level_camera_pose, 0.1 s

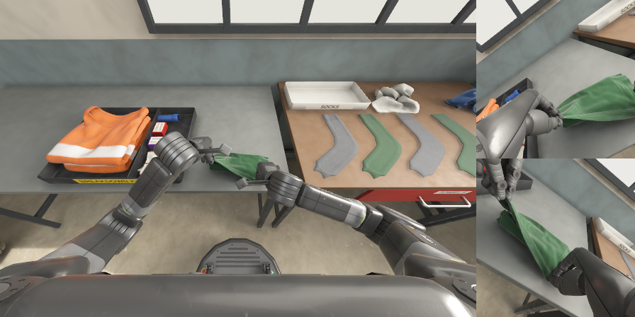R 80 543 277, -8 100 4, 0 -4 100, 0, tips 14 48 123, 22 49 125, 5 53 126, -13 47 122, -28 49 109. L -97 464 320, 11 99 3, 0 3 -100, 0, tips 16 -45 125, 22 -55 127, 4 -44 124, -13 -47 121, -28 -49 109. Base. Head 0 52. Camera 562, 0 82 58, 100 0 0
R520636319492600504500496600000t500500500i500500500m500500500r500500500l500500500 L476616330511599503500503400000t500500500i500500500m500500500r500500500l500500500 B500500500 E500500

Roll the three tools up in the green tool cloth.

R520633320492600505500495600000t509539473i496474486m500484491r500501500l500501500 Lt506453470i496532484m502509494
